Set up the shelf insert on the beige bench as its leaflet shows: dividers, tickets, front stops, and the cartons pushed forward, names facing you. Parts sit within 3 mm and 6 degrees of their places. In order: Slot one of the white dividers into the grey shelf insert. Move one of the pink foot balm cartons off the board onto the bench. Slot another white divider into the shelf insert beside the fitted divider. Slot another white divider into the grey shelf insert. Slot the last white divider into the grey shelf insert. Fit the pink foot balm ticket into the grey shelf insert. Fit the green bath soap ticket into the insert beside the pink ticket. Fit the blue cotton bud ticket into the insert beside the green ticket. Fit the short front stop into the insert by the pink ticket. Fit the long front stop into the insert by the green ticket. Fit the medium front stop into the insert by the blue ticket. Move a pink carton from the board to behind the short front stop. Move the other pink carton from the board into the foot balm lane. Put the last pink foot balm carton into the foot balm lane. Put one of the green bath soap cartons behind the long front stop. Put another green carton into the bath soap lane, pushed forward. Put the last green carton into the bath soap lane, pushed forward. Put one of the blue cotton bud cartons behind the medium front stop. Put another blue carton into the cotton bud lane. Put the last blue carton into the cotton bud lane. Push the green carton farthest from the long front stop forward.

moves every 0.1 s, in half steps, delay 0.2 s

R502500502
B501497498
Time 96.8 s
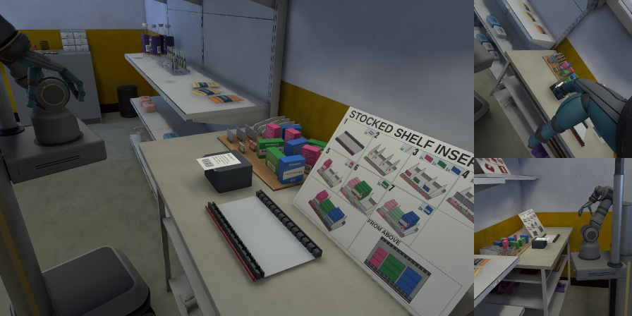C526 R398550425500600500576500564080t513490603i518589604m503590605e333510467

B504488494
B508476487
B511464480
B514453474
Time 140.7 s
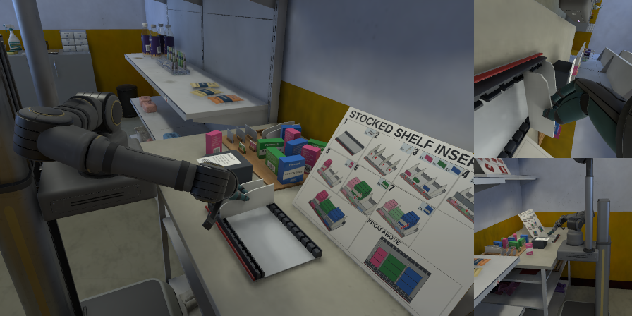C526 R506606414568564536452502588000t513533604i518546605m503546605e413555384

R506514503
R504516503
R502514502
R502510502
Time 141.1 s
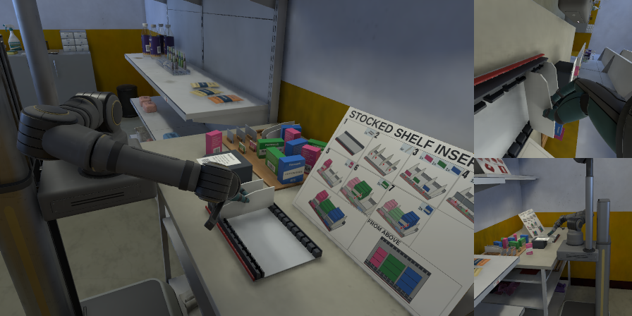C526 R507608415566567535452502588000t513533604i518546605m503546605e416554384

hold
hold
hold
hold
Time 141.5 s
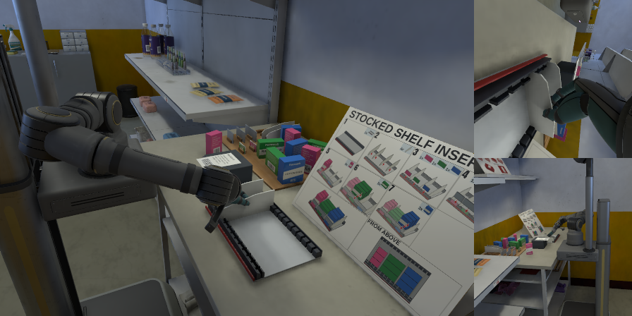C526 R507610415566567535452502588000t513533604i518546605m503546605e416555384

hold
R502500502
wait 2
R504500503t500502500
Rt500501500i500499500m500499500
Rt500499500i500501500m500501500
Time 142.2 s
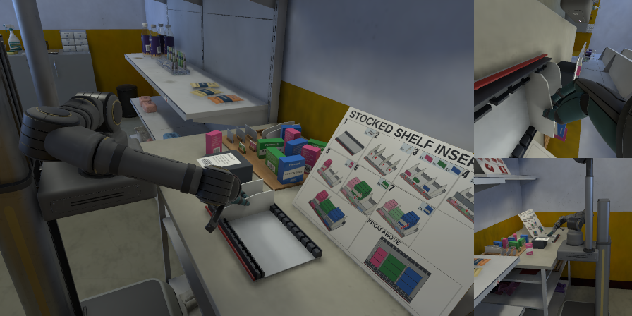C526 R507610415566567535452502588000t513533604i518546605m503546605e416555384

Rt500498500i500502500m500502500
Rt500498500i500503500m500503500
Rt500497500i500503500m500503500
R500500502t500495500i500504500m500505500
Ri500504500
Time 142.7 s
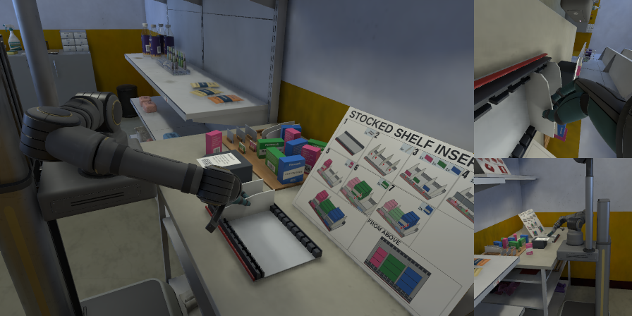C526 R507610415566567535452502588004t512531605i518548605m503548605e416555384

hold
hold
R502496500
R502482500
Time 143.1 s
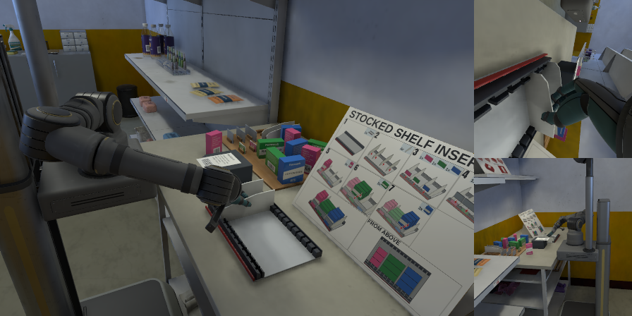C526 R507610415566567535452502588013t512526605i518552605m503552605e416555384

R502468500
R500460502
R503458510497506504500
R509458536496522516500
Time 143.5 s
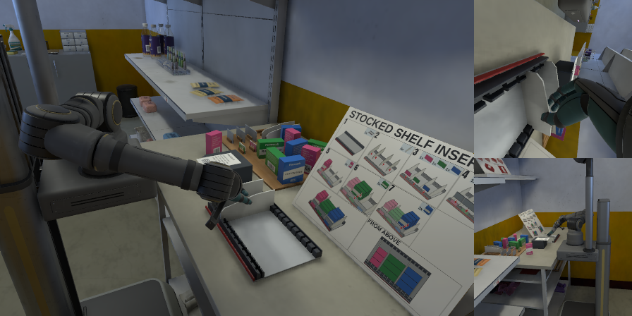C526 R507606415566567534452502588013t512526605i518553605m503552605e416553385

R518458563494542527500
R524464586495558538500
R527470599494568544500
R528476603496572546500
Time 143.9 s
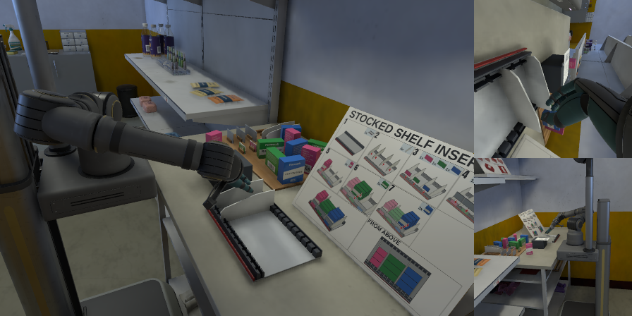C526 R509600422562575522467500594013t512526605i518553605m503552605e415543387

R530480605497572548500
R532482605500572546500
R532484603500572546500
R532486603502574547500
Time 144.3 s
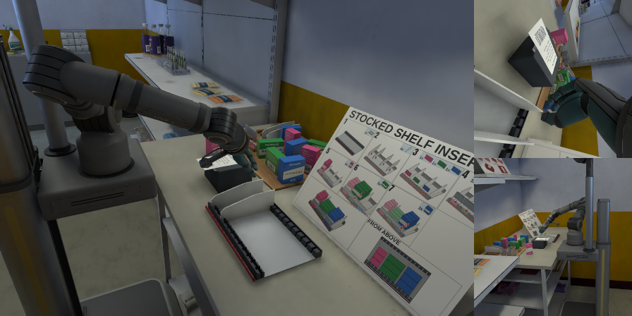C526 R513597437545589499505498600013t512526605i518553605m503552605e422526397

R534488604502574545500
R534488604504576543500
R536488602507576539500
R534486602509578538500
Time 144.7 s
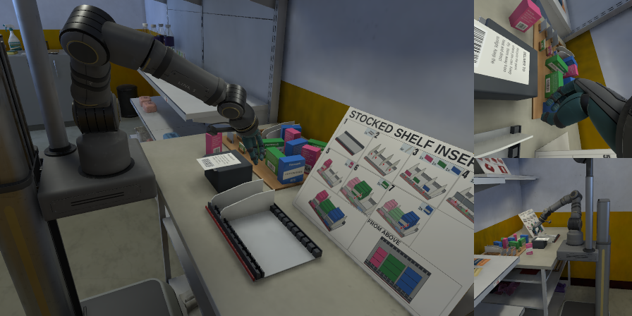C526 R517596452519597487542504590013t512526605i518553605m503552605e432513416

R534488602511580534500
R534488604512580532500
R534492604512582528500
R534492604515582524500
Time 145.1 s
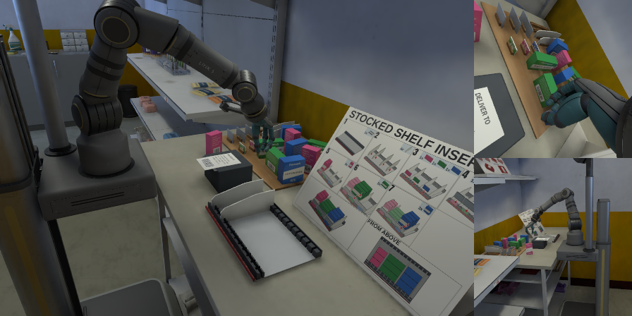C526 R521595467493599490574512566013t512526605i518553605m503552605e440509434

R532494603516584518500
R530496605516584512500
R528498605517584508500
R526500605518584502500
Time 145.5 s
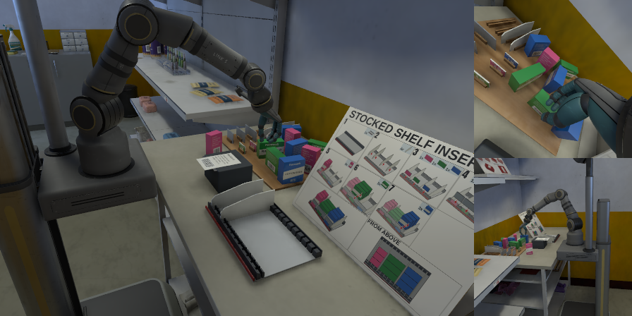C526 R526594483480598504594518530013t512526605i518553605m503552605e445510447

R526500603518586499500
R524500602519586493500
R524502602518586486500
R522504604517584480500
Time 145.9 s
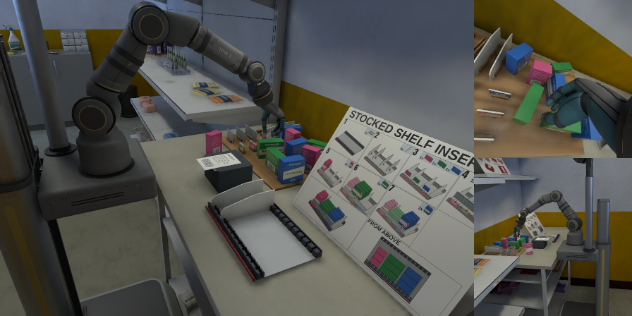C526 R530594500484596521597519487013t512526605i518553605m503552605e447512460

R522506604517582476500
R520508604516582472500
R520510602517580468500
R518516601515580464500e493580610
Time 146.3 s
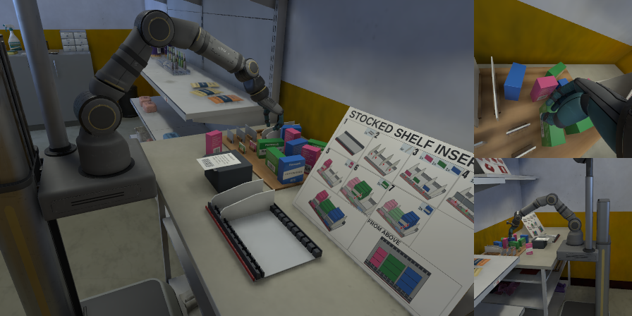C526 R534595516506595532584512448013t512526605i518553605m503552605e446517476

R519522599513576461500
R517536595511572461500
R515544583509560465500
R508538556506540475500
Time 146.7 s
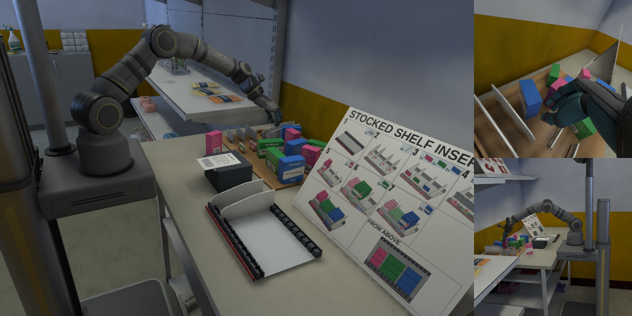C526 R539598533540587529554503416013t512526605i518553605m503552605e445531492

hold
hold
hold
hold
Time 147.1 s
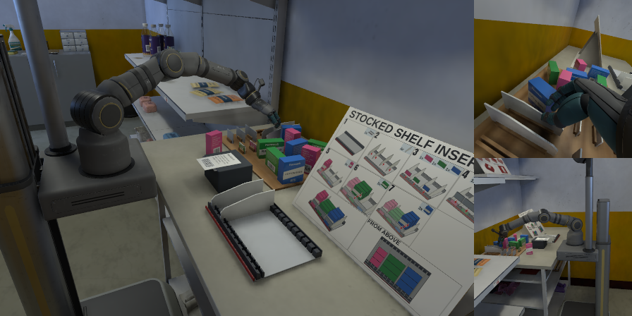C526 R540602538550583524543500410013t512526605i518553605m503552605e446544499

hold
hold
hold
R499498496
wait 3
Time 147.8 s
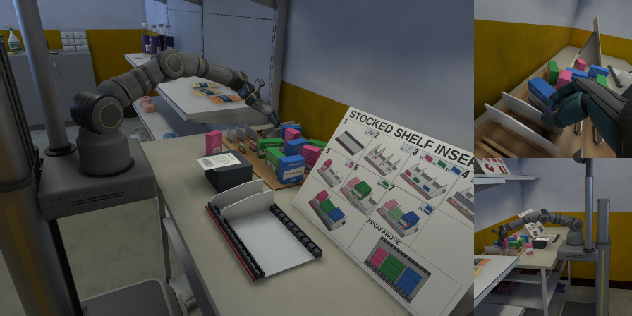C526 R540602538550583524543500410013t512526605i518553605m503552605e446543499

hold
R500518498500502500500
R499536496
R499548496
R500546498t500504500i500498500m500498500
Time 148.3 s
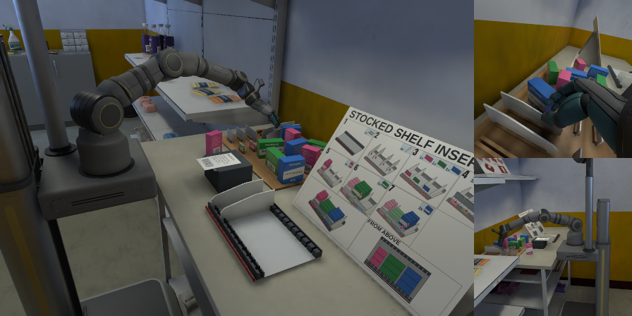C526 R539603538551583524543500410013t512526605i518553605m503552605e446544499

R500534498t500506500i500496500m500495500
R500522498t500506500
R500510498t500506500i500495500m500495500
Rt500505500i500495500m500495500
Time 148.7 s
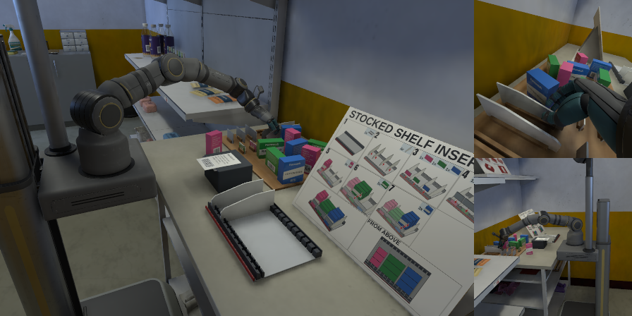C526 R539610538551583524542500409007t512530605i518550605m503550605e447547500

Rt500505500i500495500m500495500
Rt500501500i499495500m501500500
Rt501505498i499498499m501499499
Rt501508497i499497498m501498498
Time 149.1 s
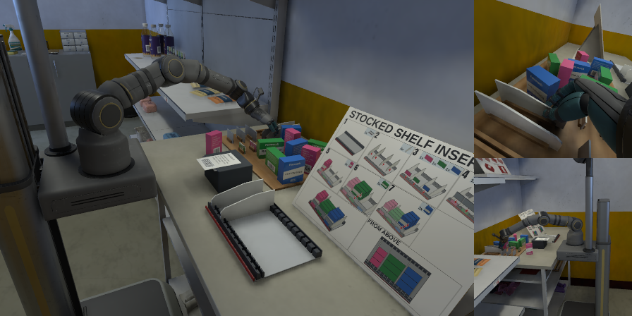C526 R539611538551583524542500409000t512533605i518546606m503546606e447548500

Ri500498498
Rt500508498i500496499m500496499
R500496498
R500490498
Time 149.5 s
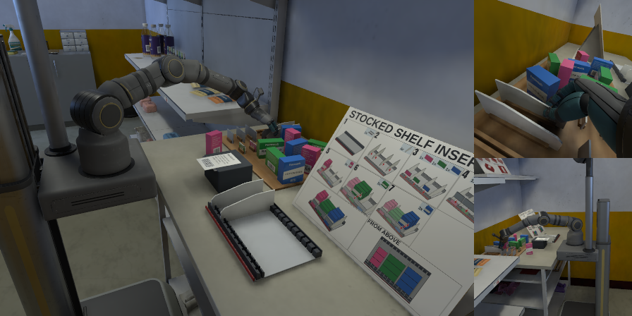C526 R539611538551583524542500409000t513534605i518546605m504546605e447548500

R500484498
R500472498
R500460498
R501436496
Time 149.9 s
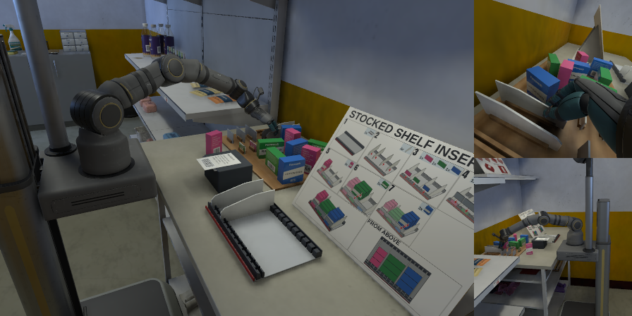C526 R539609538551583524542500409000t512534605i518546606m504546606e447547500

R500414488
R496390469502500502500
R490376444501500506500
R484378411505500511500
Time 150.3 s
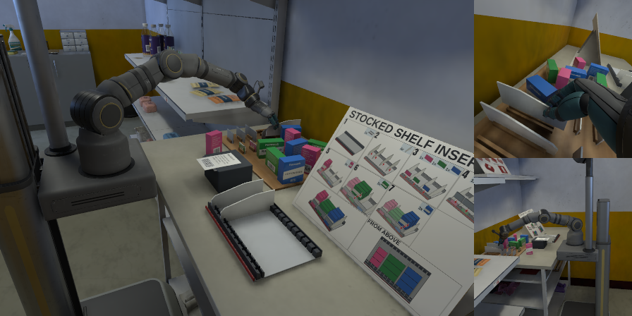C526 R539600537551583524543500409000t512534605i518546606m504546606e445540498

R480392384504502513500
R475414359506502515500
R473436347506502515500
R470456338506500515500
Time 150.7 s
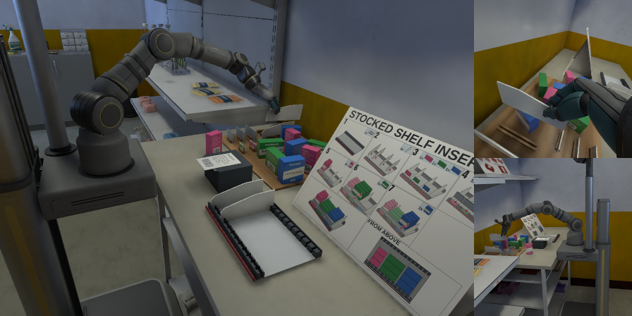C526 R537582524547585526542504409000t512534605i518546606m504546606e440522488

R470474334506500515500
R469486332506500515500
R469496332504500513500
R469504332505500509500
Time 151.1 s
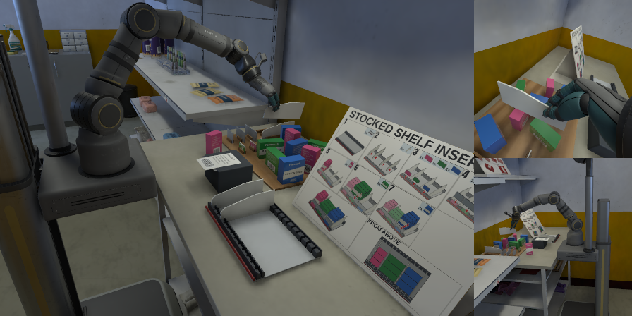C526 R532575500540587528542510410000t512534605i518546606m504546606e433509473

R468512334503500506500
R468518334
R468524334
R468528336500502498500
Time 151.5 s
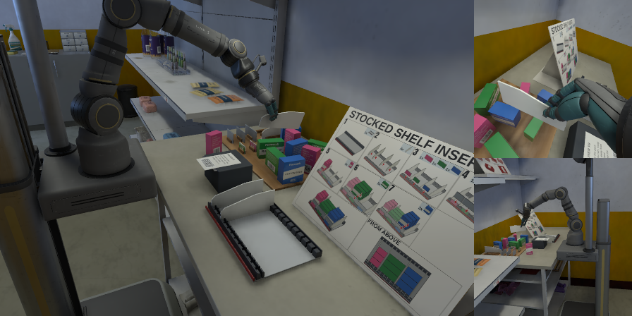C526 R527576474536588531541514410000t512534605i518546606m504545606e427503460

R468532336499502496500
R468536338499502492500
R468538338497500490500
R466542340496500487500
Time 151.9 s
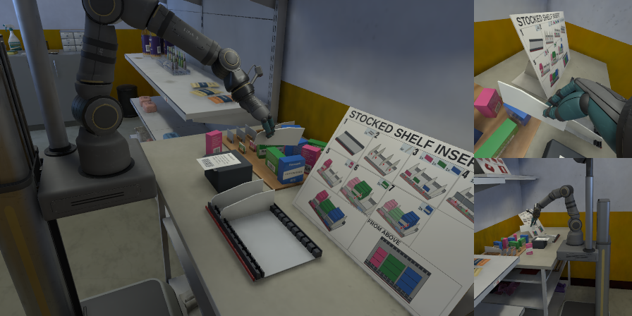C526 R522580449537588531541514410000t512534605i518546606m504545606e422501452

R467544342496500485500
R467550342496500485500
R467552344494500483500
R469556346494502483500e582524507
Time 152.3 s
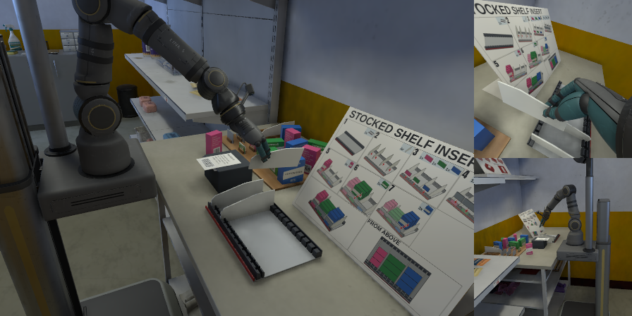C526 R518586424543585529542510410000t512534605i518546606m504545606e423501449

R470558352495502481500
R474558369494500483500
R477556392494500485500
R484542427495500489500
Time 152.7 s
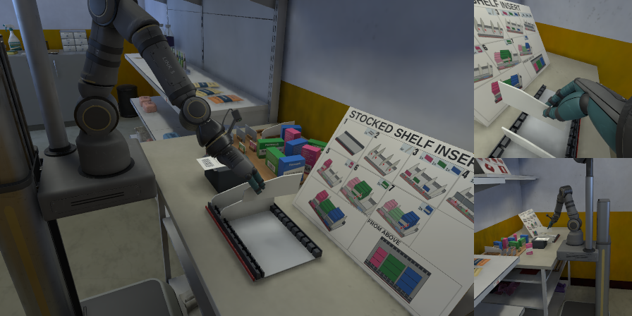C526 R513595401551582527542504409000t512534605i518546606m504545606e436505450

hold
hold
hold
hold
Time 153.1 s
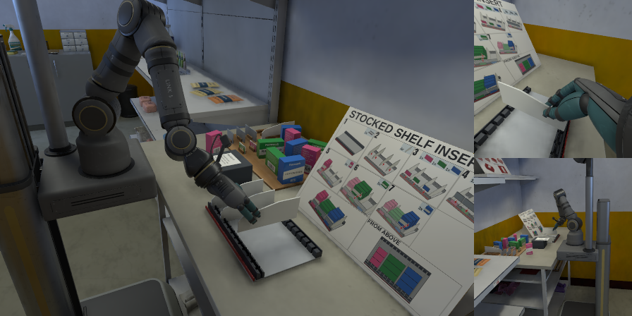C526 R511601389555579526543499410000t512534605i518546606m504545606e446510448

hold
hold
hold
R502500502
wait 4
